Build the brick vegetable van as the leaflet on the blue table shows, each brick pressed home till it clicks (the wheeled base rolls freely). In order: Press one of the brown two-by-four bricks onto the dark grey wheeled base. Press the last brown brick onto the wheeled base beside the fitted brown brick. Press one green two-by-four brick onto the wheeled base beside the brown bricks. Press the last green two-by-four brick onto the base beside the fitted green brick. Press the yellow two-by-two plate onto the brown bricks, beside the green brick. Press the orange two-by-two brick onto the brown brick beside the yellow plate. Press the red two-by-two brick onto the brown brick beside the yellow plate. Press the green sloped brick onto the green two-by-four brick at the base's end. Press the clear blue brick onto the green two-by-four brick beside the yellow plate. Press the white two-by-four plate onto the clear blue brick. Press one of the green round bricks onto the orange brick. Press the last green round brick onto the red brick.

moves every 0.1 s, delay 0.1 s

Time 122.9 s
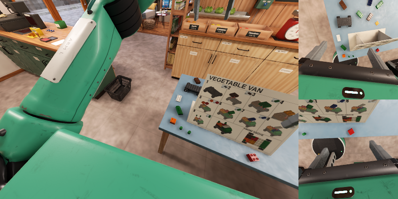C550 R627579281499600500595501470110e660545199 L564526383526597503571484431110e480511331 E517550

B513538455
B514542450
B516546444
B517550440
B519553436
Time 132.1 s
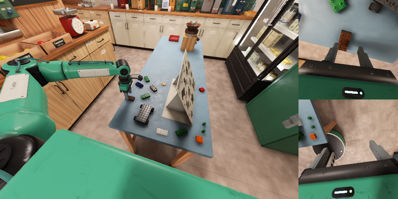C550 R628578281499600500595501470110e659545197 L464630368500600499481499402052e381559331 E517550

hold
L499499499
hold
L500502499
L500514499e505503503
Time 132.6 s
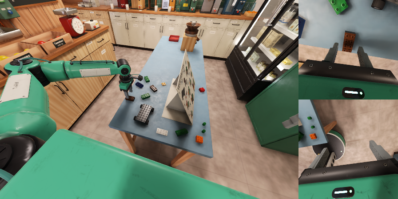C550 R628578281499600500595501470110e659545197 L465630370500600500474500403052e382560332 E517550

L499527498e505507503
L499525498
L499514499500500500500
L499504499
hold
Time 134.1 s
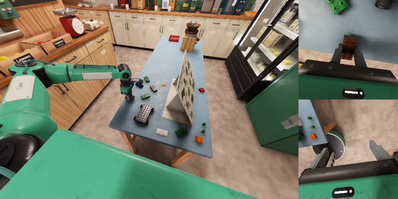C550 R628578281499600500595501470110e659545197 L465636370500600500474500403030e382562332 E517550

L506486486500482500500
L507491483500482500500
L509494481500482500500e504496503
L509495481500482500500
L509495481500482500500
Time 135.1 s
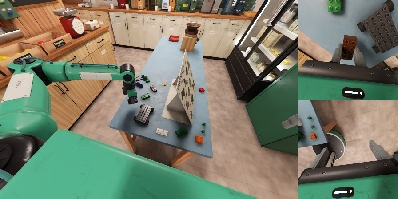C550 R628578281499600500595501470110e659545197 L473627352500600500538500407030e384560334 E517550

L509499480500482499500
L509499480499483500500e509499506
L509499481499483500500
L509499481500482500500
L509500480500482500500
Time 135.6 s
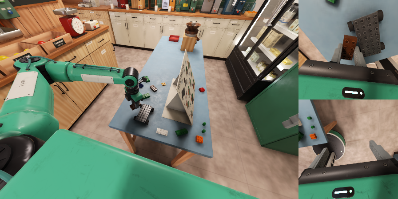C550 R628578281499600500595501470110e659545197 L479626342500600500566500425030e388559336 E517550

L509501480500482500500
L509501480500482499500
L508502482500482499500
L506504485500484500500
L504505490500487500500
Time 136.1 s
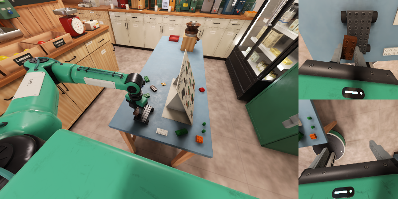C550 R628578281499600500595501470110e659545197 L484627332500600500587500451030e392562339 E517550

L502503494500492500500
hold
hold
hold
L499503500500499500500
L499506499500498500500
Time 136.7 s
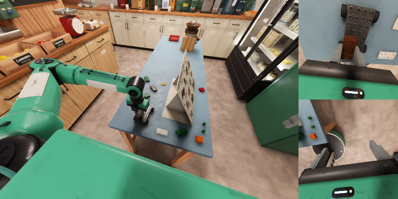C550 R628578281499600500595501470110e659545197 L485629330500600500593500463030e394563340 E517550

L500507499
L500506499
L499509499
L499512499e501504500
L499513499e500504500
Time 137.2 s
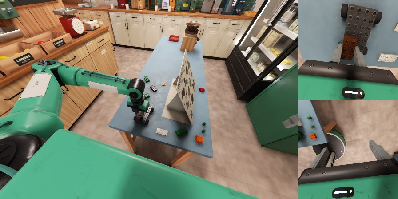C550 R628578281499600500595501470110e659545197 L485632330500600500593500464030e395565340 E517550

L499510499e500504500
L499506499e499503500
L499501499
L499500499
hold
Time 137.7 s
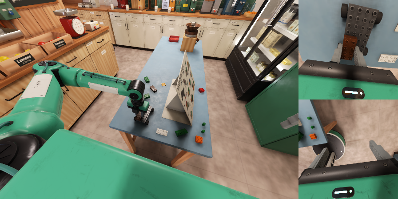C550 R628579281499600500595501470110e659545197 L485634330500600500593500464030e395566340 E517550

hold
hold
hold
L499500499500500500514
hold
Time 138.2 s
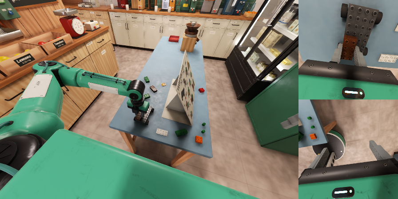C550 R628579281499600500595501470110e659545197 L485633330500600500593500464030e395566340 E517550

hold
hold
L499492500
L499481500
L503477510500503500540
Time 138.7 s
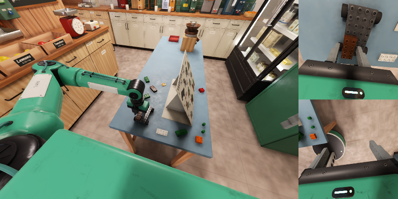C550 R628579281499600500595501470110e659545197 L485631330500600500593500464044e394565340 E517550

L510482529500508500500
L515489543500512500500
L517495548500513500500e517495509
L517498549500513500500e521495510
L517500549500513500500e522497510
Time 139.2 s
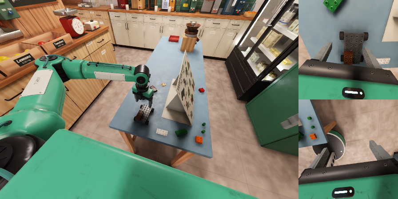C550 R628579281499600500595501470110e659545197 L492625348500600499586500449084e399561343 E517550

L517501549501513500500
L517502549501513500500
L517503548501513500500
L517505548501513500500
L516507548501513499500e531504508
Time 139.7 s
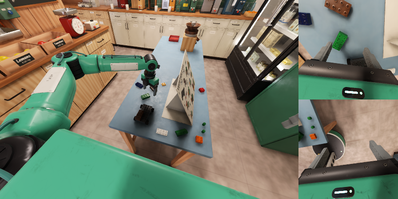C550 R628578281499600500595501470110e659545197 L501625375500600499571500429084e412561348 E517550

L516510548501513499500e535503508
L514513541501512500500
L510516528501511500500
L505514516501508500500
hold
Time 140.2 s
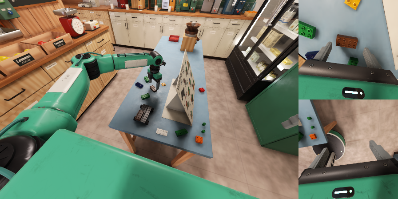C550 R628579281499600500595501470110e659545197 L508632396500600499553499415084e428564351 E517550

L499501500
hold
hold
L497511498500499500500
L496520498500498500500
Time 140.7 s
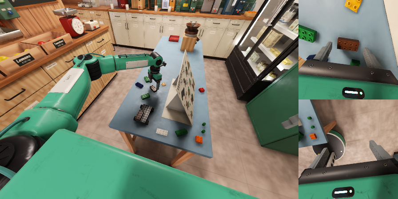C550 R628578281499600500595501470110e659545197 L509633397500600500552500415084e430565351 E517550

L497519498500498500500
L499511499
L499505499
hold
hold
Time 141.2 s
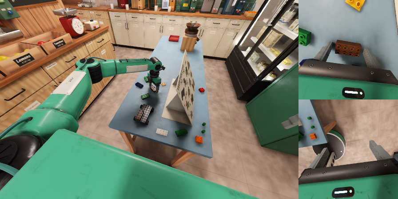C550 R628578281499600500595501470110e659545197 L508641396499600500554500416084e430569351 E517550

L499499499500500499467
hold
hold
hold
L499492499
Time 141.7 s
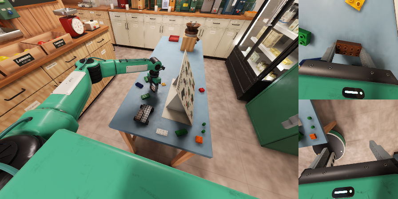C550 R628578281499600500595501470110e659545197 L508641396500600500554500416062e429569351 E517550

L499480500
L497471491500504500500e492484500
L493470474500511500500
L489474460500517500500
L488481452500519500500
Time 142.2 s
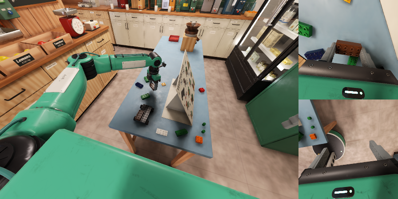C550 R628578281499600500595501470110e659545197 L506629389500600500545500410062e425563350 E517550

L488487449499518500500e477491495
L488491448499518500500
L488493448499519500500
L487495447499519501500
L487496447499519501500
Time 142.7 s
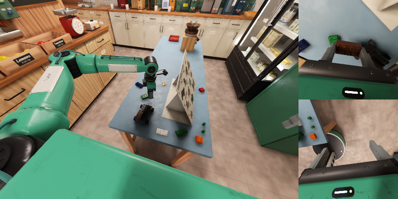C550 R628578281499600500595501470110e659545197 L501623362500600501511501401062e411559347 E517550

L487498447499519500500e486498495
L488500447499519500500
L488501447499518500500
L489503453499517500500
L491506463499516500500
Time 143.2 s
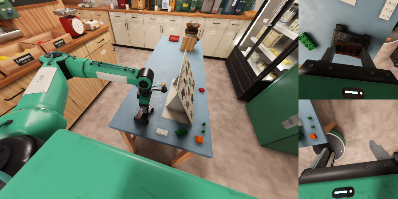C550 R628578281499600500595501470110e659545197 L495623335500600500477500403062e404559345 E517550

L494506477500511500500
L497503490500505500500
hold
hold
L499508499
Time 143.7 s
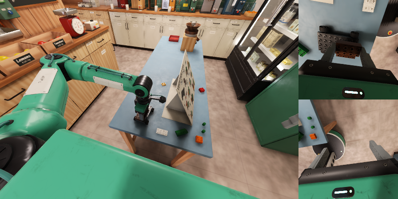C550 R628578281499600500595501470110e659545197 L493625327500600500465500406062e403560344 E517550

L499515499
L499515500
L498509501e500501500
L498506500
L498506499
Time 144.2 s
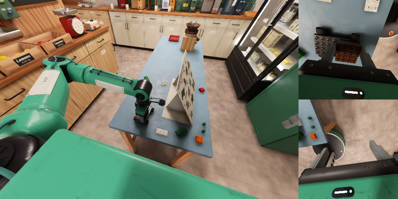C550 R628578281499600500595501470110e659545197 L493631327500600500465500406062e404563344 E517550

L499509499
L499513500
L499514500
L499510499
L499506499
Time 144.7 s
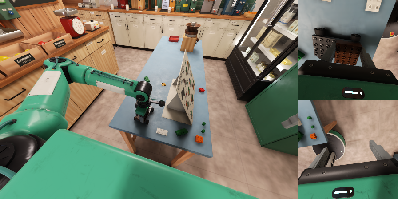C550 R628578282499600500595501470110e659545198 L493633328500600500465500406062e404564345 E517550

L499501499
L499500498
hold
hold
L499500499
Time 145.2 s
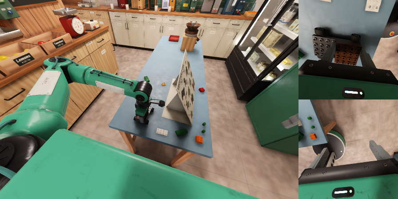C550 R628578281499600500595501470110e659545197 L493633327500600500465500406062e404564344 E517550

hold
hold
hold
hold
L499500499500501500514
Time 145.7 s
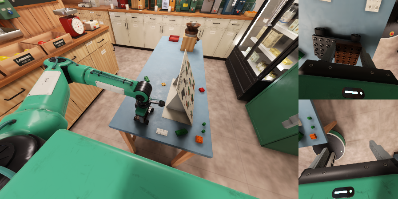C550 R628578281499600500595501470110e659545197 L493633327500600500465500406062e404564344 E517550

hold
hold
hold
L499493500
L499480500
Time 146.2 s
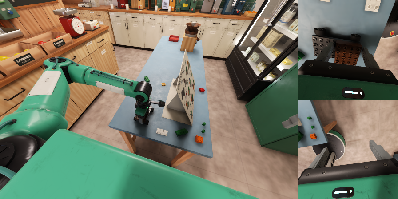C550 R628578281499600500595501470110e659545197 L493633327500600500464500407076e404564344 E517550

L499475509500504500508
L500481525500511500500
L500490538499516500500
L499496542499517500500
L499500543500517500500e500497500
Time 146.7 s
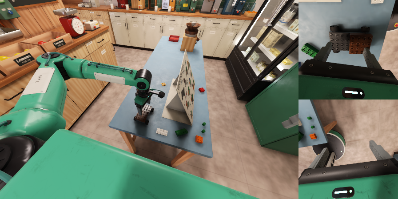C550 R628578281499600500595501470110e659545197 L493624339500600499449499414084e402559344 E517550

L499501543501517500500e502497501
L500502543501518500500e504499502
L500505543500518500500e506500503
L500508542500517500500
L500510541501517499500
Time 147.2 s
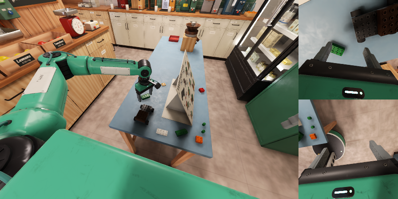C550 R628579281499600500595501470110e659545197 L493626362500600499424499435084e403558345 E517550

L500513535501517499500
L499516523501515500500
L499513511501511500500
L499506504
hold
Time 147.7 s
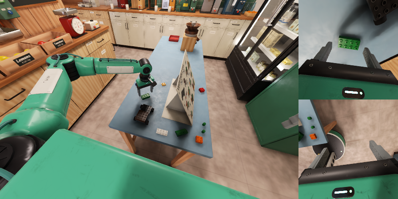C550 R628578281499600500595501470110e659545197 L493633376500600500410500457084e407562346 E517550

hold
hold
L499511498500499500500
L498521497
L498520497500499500500
L499511499
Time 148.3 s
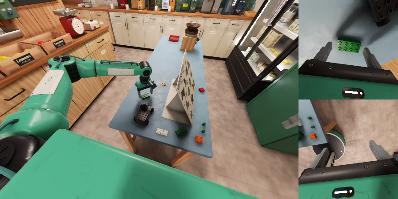C550 R628578281499600500595501470110e659545197 L493638375500600500410500456084e407564346 E517550

L499504499
L499501499
hold
L499499500500500500467
hold
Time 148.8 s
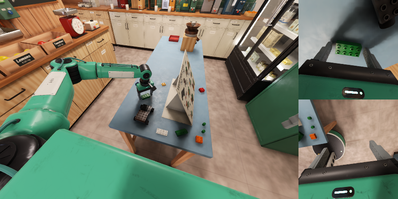C550 R628578281499600500595501470110e659545197 L493641375500600500410500455084e408566346 E517550

hold
hold
L499497499
L499487499e501492501
L499476498500501500500e500487501
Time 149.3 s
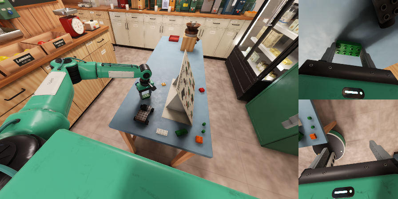C550 R628578281499600500595501470110e659545197 L493640375500600500410500455062e408566346 E517550

L499471492500508500500e497485500
L499473484500515500500
L499478476500519500500
L500484471500519500500
L500489468500519500500
